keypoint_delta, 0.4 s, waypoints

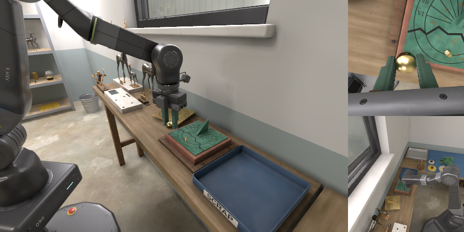R -23 305 509, 0 100 0, 79 0 -61, 29. Camera 383, -2 47 88, 100 3 0

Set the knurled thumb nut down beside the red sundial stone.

R436511513526499487473499515
